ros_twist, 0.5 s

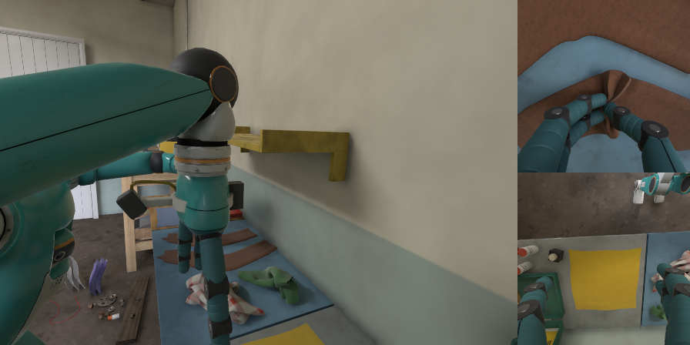R 394 -457 229, 0 0 -100, 0 100 0, 126, tips 0 -75 146, 12 74 147, -12 74 147. L 558 104 34, 2 -1 -100, -95 32 -2, 0, tips 0 8 146, 12 -5 147, -12 -6 147. Base. Camera 335 -725 427, 42 89 -18, 91 -42 4

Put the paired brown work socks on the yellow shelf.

right_twist: {linear: {x: 0.000, y: 0.000, z: 0.000}, angular: {x: 0.00, y: 0.00, z: 0.00}}
right_gripper: {position: 0.126}
right_thumb: {thumb_x: 0.000, thumb_y: 0.000, thumb_z: 0.000}
right_index: {index_x: 0.000, index_y: 0.000, index_z: 0.000}
right_middle: {middle_x: 0.000, middle_y: 0.000, middle_z: 0.000}
left_twist: {linear: {x: -0.120, y: -0.022, z: 0.169}, angular: {x: -0.20, y: -0.32, z: 0.06}}
left_gripper: {position: 0.000}
left_thumb: {thumb_x: 0.000, thumb_y: 0.000, thumb_z: 0.000}
left_index: {index_x: 0.000, index_y: 0.000, index_z: 0.000}
left_middle: {middle_x: 0.000, middle_y: 0.000, middle_z: 0.000}
cmd_vel: {linear: {x: 0.000, y: 0.000}, angular: {z: 0.000}}
